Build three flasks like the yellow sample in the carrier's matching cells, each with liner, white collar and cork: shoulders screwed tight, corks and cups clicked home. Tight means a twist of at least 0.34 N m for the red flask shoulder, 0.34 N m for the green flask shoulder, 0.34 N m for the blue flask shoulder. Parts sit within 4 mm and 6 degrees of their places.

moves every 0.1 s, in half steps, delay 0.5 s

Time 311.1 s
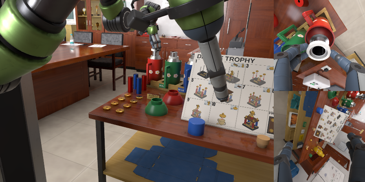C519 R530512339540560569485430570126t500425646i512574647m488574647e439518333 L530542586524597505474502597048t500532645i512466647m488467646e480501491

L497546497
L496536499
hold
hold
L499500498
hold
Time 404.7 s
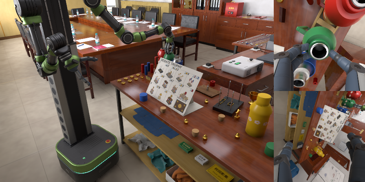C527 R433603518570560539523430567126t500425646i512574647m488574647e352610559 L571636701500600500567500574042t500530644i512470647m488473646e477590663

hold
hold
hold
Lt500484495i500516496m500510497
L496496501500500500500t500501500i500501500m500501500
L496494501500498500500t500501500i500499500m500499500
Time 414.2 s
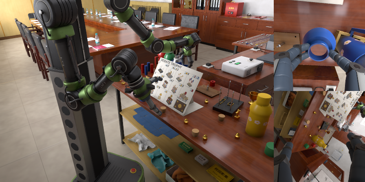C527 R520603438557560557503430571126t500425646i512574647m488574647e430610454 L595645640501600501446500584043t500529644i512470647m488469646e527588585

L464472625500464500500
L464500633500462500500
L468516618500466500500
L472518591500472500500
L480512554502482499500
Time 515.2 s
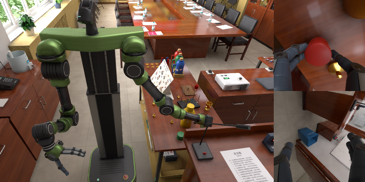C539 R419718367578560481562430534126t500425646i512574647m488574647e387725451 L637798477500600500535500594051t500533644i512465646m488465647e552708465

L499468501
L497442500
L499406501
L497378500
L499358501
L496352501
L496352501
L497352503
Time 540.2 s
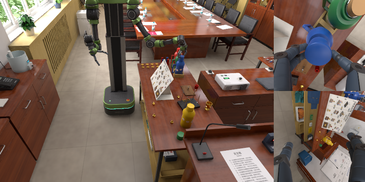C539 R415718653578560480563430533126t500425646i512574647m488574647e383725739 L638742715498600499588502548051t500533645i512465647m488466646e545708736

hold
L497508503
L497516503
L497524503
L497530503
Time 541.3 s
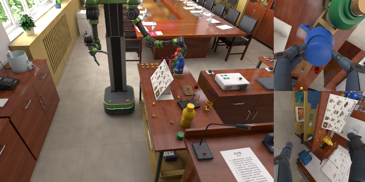C539 R414718653578560480563430533126t500425646i512574647m488574647e383725739 L638747715499600499588502548050t500533644i512465646m488466646e545708736

L497486503
hold
hold
hold
hold
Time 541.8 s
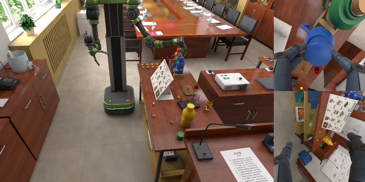C539 R414718653578560480563430533126t500425646i512574647m488574647e383725738 L638747715498600499588502548050t500533644i512466646m488466646e545708736

hold
L499500501t500472491i500524494m500524494
L499506501t500488497i500510498m500510498
Lt500501500i500499500m500499500
Lt500502500i500498500m500498500
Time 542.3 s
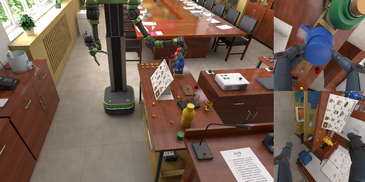C539 R415718653577560480563430533126t500425646i512574647m488574647e383725739 L638746715498600499588503548051t500533644i512465647m488466646e544708736

Lt500503500i500497500m500497500
L497492503t500503500i500496500m500496500
L497468503t500511501i500490500m500490500
L494440497t500513501i500489500m500489500
L480420480500506500500t500510501i500492500
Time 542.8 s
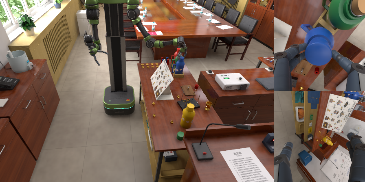C539 R415718653578560480563430533126t500425646i512574647m488574647e383725739 L638747715498600499588502548054t500535644i512464647m488464646e544708736

L462418459501510499500
L441438434500516497500
L429464419500520497500
L433484423500520497500
L446492439501516499500
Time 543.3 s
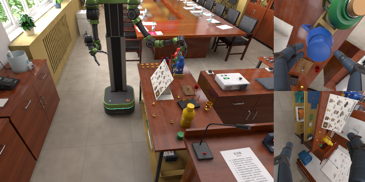C539 R415718653577560480563430533126t500425646i512574647m488574647e383725739 L638741715498600499588502548076t500547645i512454647m488454647e545708736

L468494464
hold
L494498497
hold
hold
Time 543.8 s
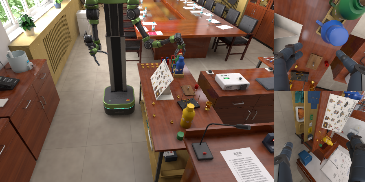C539 R415718653578560480563430533126t500425646i512574647m488574647e383725739 L627732701500600500593500537080t500549646i512452647m488452646e540709731

hold
B501500500
B504499500
B508498500
B512497500
B516497500
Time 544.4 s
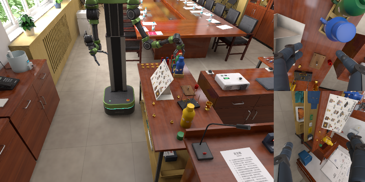C539 R415718653577560480563430533126t500425646i512574647m488574647e383725739 L624731698500600500594500535080t500549646i512452647m488452646e538710730

B521496500
B525495500
B529493501
B533493501
L496498501 B537492501
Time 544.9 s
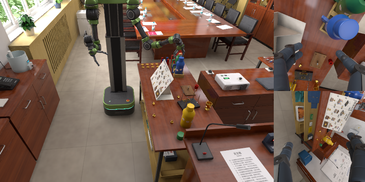C539 R414718650577560480563430534126t500425646i512574647m488574647e383725736 L624731695500600500594500535080t500549646i512452647m488452646e538710727

B540491500
B543490500
B547490500
B550489501
B553488501
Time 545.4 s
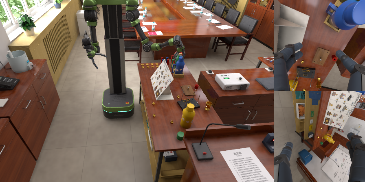C539 R412718635578560480563430534126t500425646i512574647m488574647e381725722 L622731680500600500594500535080t500549646i512452647m488452646e536710714

B556488500
B559488500
B560487501
B562486501
B564486500
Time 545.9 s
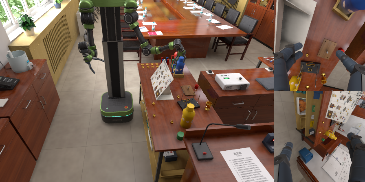C539 R409718611578560481563430534126t500425646i512574647m488574647e378725699 L619731657500600500593500535080t500549646i512452647m488452646e533710691

B566486500
B567486501
B568485501
B569485501
B569485501
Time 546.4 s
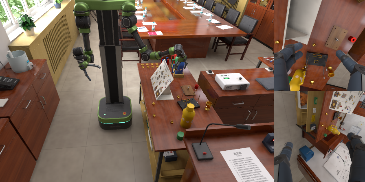C539 R405718580578560481563430534126t500425646i512574647m488574647e374725669 L615732626500600500593500536080t500549646i512452647m488452646e529710661

B569485501
B569485500
B569485500
B568485501
B567485501
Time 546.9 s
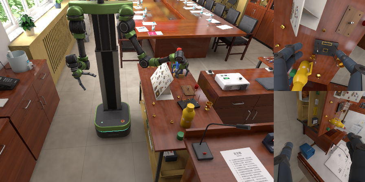C539 R401718545578560481563430534126t500425646i512574647m488574647e369725634 L610732591500600500593500536080t500549646i512452647m488452646e524710626

B566486501
B564486501
B563486501
B561487500
B559488500
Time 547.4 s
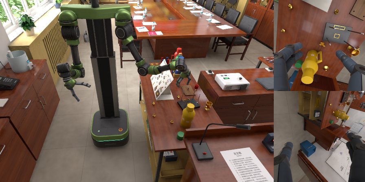C539 R396718509578560481563430534126t500425646i512574647m488574647e364725598 L605732556500600500593500536080t500549646i512452647m488452646e520710590

B556488501
B553488501
B550489500
B547490500
B544490501
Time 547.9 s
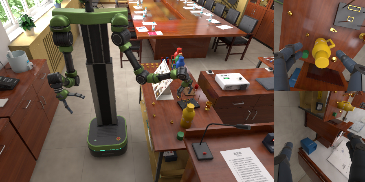C539 R392718476578560481562430534126t500425646i512574647m488574647e360725564 L601731524500600500593500536080t500549646i512452647m488452646e515710557

B541491501
B537492500
B534493500
B530493500
B526494501
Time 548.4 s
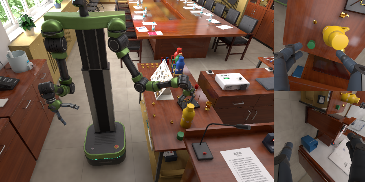C539 R389718450578560481562430534126t500425646i512574647m488574647e357725537 L598731497500600500593500536080t500549646i512452647m488452646e512710530

B521495500
B517497500
B513498500
B508498500
B504499500
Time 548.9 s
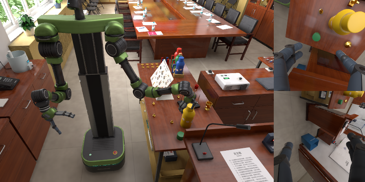C539 R387718432578560482562430534126t500425646i512574647m488574647e355725518 L596732479500600500593500537080t500549646i512452647m488452646e510710512

hold
hold
hold
hold
hold
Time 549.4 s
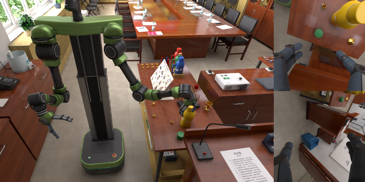C539 R386718425578560482562430534126t500425646i512574647m488574647e354725510 L595732472500600500593500537080t500549646i512452647m488452646e509710503

L497510500
L497524503
L497536503
L497540503
L499538501
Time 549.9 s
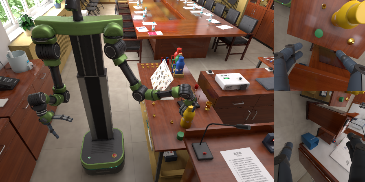C539 R387718425578560482562430534126t500425646i512574647m488574647e354725509 L595731473500600500593500537080t500549646i512452647m488452646e509710503

L497540503
L499540501
L496540501
L497540503
L496540501
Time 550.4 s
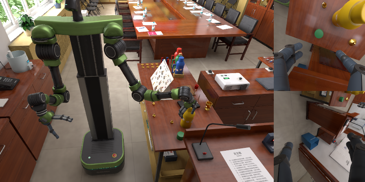C539 R386718425578560482562430534126t500425646i512574647m488574647e354725509 L595737473500600500593500537080t500549646i512452647m488452646e507711504

L499540501
L499540501
L499540501
L496540501
L496540501
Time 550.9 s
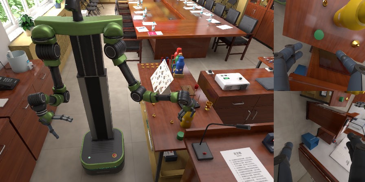C539 R386718425578560482562430534126t500425646i512574647m488574647e354725509 L595746473500600500593500537080t500549646i512452647m488452646e505713505

L496544501
L499566501
L499592501
L499616501
L496626501
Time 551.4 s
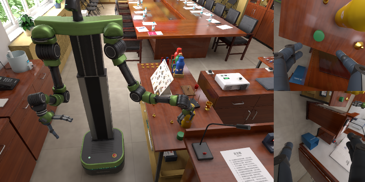C539 R387718425578560482562430534126t500425646i512574647m488574647e354725509 L595755472500600500593500537080t500549646i512452647m488452646e504714506

L496612501
L496588501
L499552501
hold
hold
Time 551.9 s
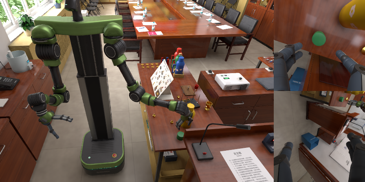C539 R386718425578560482562430534126t500425646i512574647m488574647e354725509 L595772472499600501593500537081t500549646i512452647m488452646e503714506

hold
hold
L496512501499500499500t500495500i500505500m500505500
L493528501499498499500
L491544503t500495500m500505500
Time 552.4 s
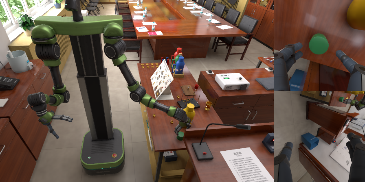C539 R387718425578560482562430534126t500425646i512574647m488574647e354725509 L595786472500600500593500537081t500549646i512452647m488452646e504714506

L494550503t500495500i500505500m500505500
L497546503t500495500i500505500m500505500
L499538501t500495500i500505500m500505500
L499522501t500495500i500505500m500505500
L499510501t500495500i500505500m500505500
Lt500495500i500505500m500505500
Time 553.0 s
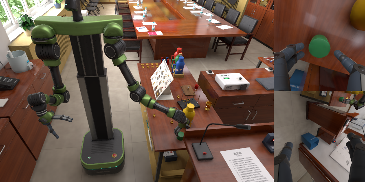C539 R386718425578560482562430534126t500425646i512574647m488574647e354725509 L594791472500600500593500537071t500544646i512456647m488456646e504714505

Lt500495500i500505500m500505500
Lt500500499i500501500m500505500
Lt500488498i500509499m500509499
Lt500475493i500519496m500518496
L499496501t500465488i500526493m500525493
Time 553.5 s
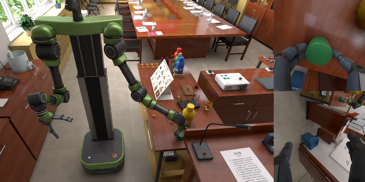C539 R387718425578560482562430534126t500425646i512574647m488574647e354725509 L594797472500600500593500537057t500537646i512463647m488463646e506712504

L499480501i500526493
L499456501t500467488i500528492m500527492
L499422501
L499390501
L497366503
L499354501
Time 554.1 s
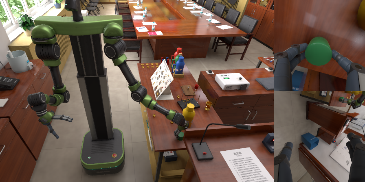C539 R387718425578560482562430534126t500425646i512574647m488574647e354725509 L594797473500600500593500537051t500533644i512465647m488466646e506712504

L497352503
L499352501
L499350501
L499350501
L497350500
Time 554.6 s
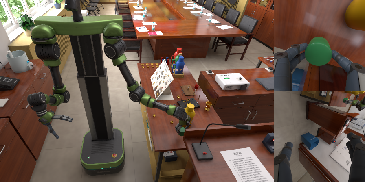C539 R386718425578560482562430534126t500425646i512574647m488574647e354725509 L594779472501600500593499537051t500533644i512465647m488466646e502715506

L499352501
L499366501
L499390501
L497424503
hold
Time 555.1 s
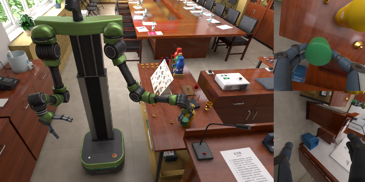C539 R387718425578560482562430534126t500425646i512574647m488574647e354725509 L594749472501600500593499537051t500533644i512465647m488466646e503714506

L497482503
hold
hold
hold
hold
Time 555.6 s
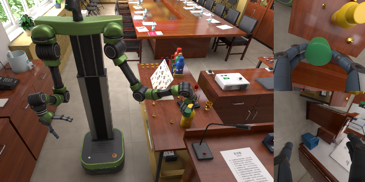C539 R387718425578560482562430534126t500425646i512574647m488574647e354725509 L594726472501600500593500537051t500533644i512465647m488466646e509710503

B497502502
B491505506
B483509510
B475513514
B468517518
B462520522
B456522526
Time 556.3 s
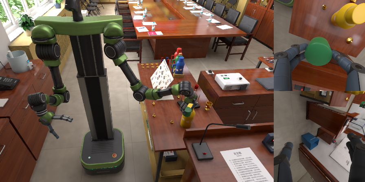C539 R387718425578560482562430534126t500425646i512574647m488574647e354725510 L595725473500600500593500538051t500533644i512465647m488466646e510709503

B451524529
B446527532
B442529534
B438531536
B435532538
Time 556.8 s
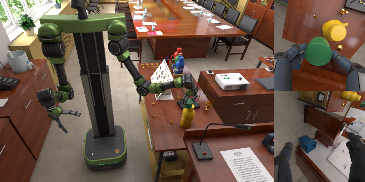C539 R399718438579560486560430538126t500425646i512574647m488574647e361725521 L603725497500600500591500543051t500533644i512465647m488466646e518709522

B433533539
Lt500468490m500528492 B432534540
B432534540
B432534540
B433533539
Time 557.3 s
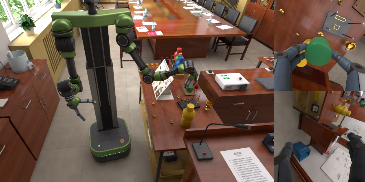C539 R421718467580560495556430544126t500425646i512574647m488574647e374725545 L618725549500600500585500553051t500533644i512465647m488466646e530709564

B436532537
B439530535
B443528534
B447527531
B452524528
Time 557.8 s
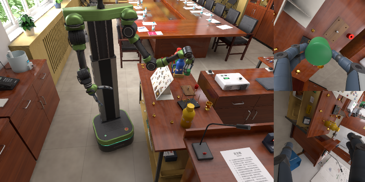C539 R444718506580560506549430552126t500425646i512574647m488574647e387725577 L628726616500600500577500564051t500533645i512465647m488466646e538709618

B457522525
B464518522
B471516517
B478512513
B484508509
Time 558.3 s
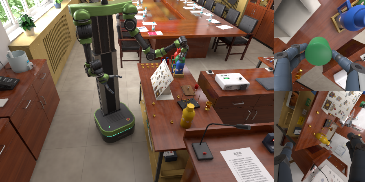C539 R460718544578560516542430558126t500425646i512574647m488574647e394725606 L628725675500600500568500573051t500533645i512465647m488466646e539709666

B492504505
hold
hold
hold
hold
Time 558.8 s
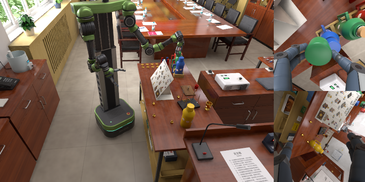C539 R466718566577560522538430561126t500425646i512574647m488574647e397725624 L625725709500600500563500578051t500533645i512465647m488466646e537709693

hold
hold
hold
hold
hold
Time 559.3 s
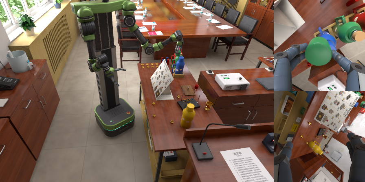C539 R467718568577560522537430561126t500425646i512574647m488574647e397725626 L624725712500600500562500578051t500533645i512465647m488466646e536709697

hold
hold
hold
L508500526500496500500
L521502550500492500500
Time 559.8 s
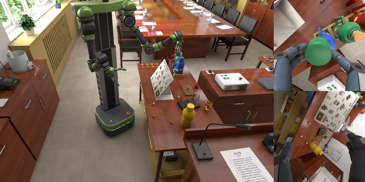C539 R467718568577560522537430561126t500425646i512574647m488574647e397725626 L624725713500600500562500578051t500533645i512465647m488466646e536709697

L536506580500488500500
L543508598500486500500
L548510609500484500500
L550510614501484499500
L550514611501484499500
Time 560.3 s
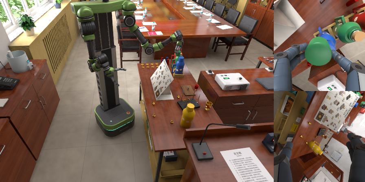C539 R467718568577560522537430561126t500425646i512574647m488574647e397725626 L625726713500600500562500579051t500533645i512465647m488466646e537709697

L544520602501484499500
L532528575
L518534547501492499500
L507526521
hold
